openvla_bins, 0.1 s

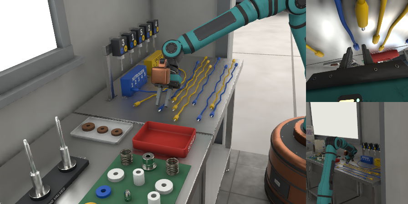R 37 6 1183, -20 96 -20, 92 12 -37, 27. Camera 1349, -6 -90 -44

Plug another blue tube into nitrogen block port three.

128 129 128 128 128 128 62
